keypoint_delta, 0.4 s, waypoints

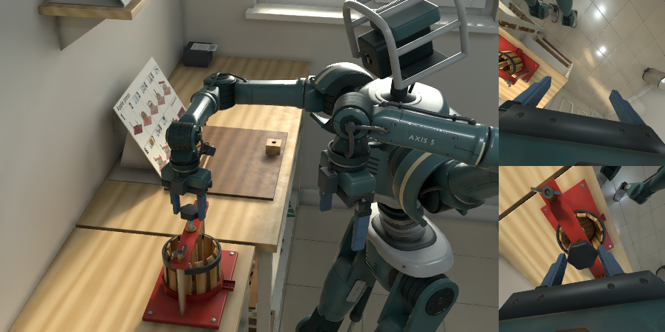R -134 920 1291, 3 100 1, 91 -3 -42, 58. L 168 679 923, 0 100 0, 36 0 -93, 110. Base. Camera 1158, 1 52 85, 100 -1 0

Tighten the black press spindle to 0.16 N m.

R501500500535499483462502516 B500500500
